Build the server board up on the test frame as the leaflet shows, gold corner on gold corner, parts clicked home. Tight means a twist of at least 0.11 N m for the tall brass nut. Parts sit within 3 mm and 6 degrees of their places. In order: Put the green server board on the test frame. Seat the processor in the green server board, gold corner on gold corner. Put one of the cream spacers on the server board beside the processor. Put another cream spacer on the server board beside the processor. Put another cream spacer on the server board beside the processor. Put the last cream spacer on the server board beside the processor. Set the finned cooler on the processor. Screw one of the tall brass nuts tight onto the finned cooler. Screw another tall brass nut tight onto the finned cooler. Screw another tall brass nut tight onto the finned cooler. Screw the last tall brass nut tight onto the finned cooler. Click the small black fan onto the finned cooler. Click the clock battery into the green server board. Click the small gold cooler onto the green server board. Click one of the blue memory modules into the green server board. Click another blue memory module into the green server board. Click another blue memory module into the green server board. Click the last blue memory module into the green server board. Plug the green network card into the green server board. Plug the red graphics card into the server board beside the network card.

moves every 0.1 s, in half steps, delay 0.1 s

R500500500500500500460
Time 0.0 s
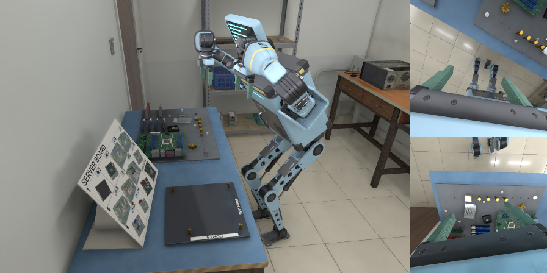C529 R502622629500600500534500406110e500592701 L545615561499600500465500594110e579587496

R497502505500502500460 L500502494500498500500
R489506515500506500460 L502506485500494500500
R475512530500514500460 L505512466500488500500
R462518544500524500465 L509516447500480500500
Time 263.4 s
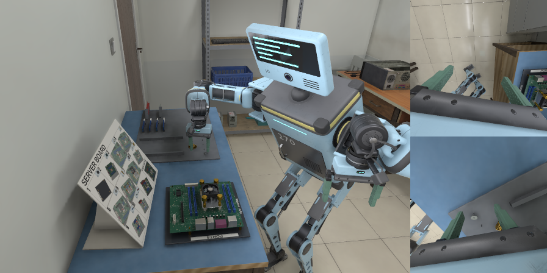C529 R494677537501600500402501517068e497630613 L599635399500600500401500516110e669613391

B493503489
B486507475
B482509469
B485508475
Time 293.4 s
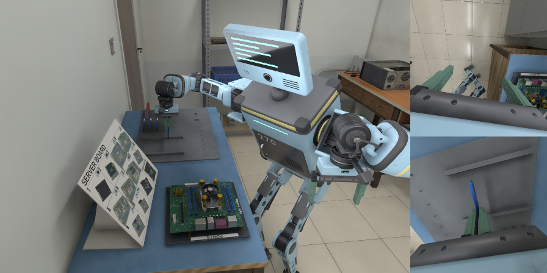C529 R456665561500600500400500490005e486625629 L589635399500600500400500507110e659613398

R531498393
R531500393
R531500390e439496412
R530500391
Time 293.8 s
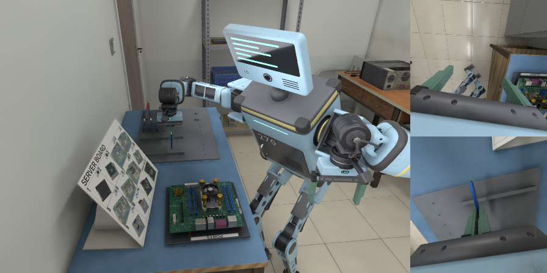C529 R463665537500600500400500490005e472626611 L589635400500600500400500507110e659613398

R528500393498498501500
R531502393
R530500394
R530500391e475496389
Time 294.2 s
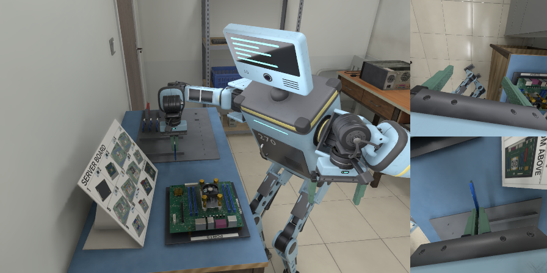C529 R469665513500600500401500489005e463626588 L589635400500600500400500507110e659613398

R530502394e485492391
R530500394e493492392
R531502393
R530504391
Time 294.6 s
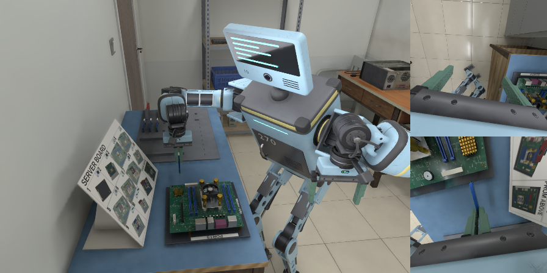C529 R475666490500600500401500489005e461624563 L589635400500600500400500507110e659613398

R530502391
R531504393
R528506396500500503500
R527506400
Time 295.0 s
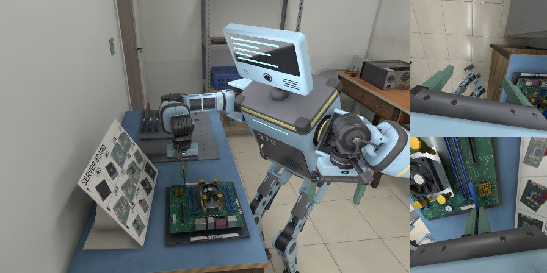C529 R482666466500600501401500489005e466624539 L589635400500600500400500507110e659613398

R523506416
R517508435
R511508458
R507508475
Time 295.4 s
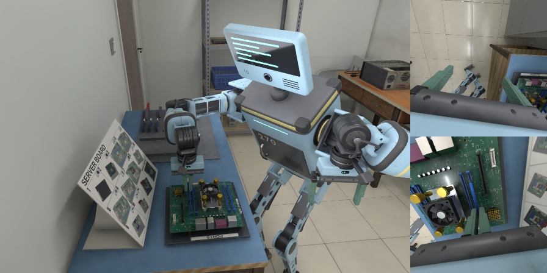C529 R486668451499600501401499489005e473624526 L589635399500600500400500507110e659613398

R501506489
hold
hold
R500500500
hold
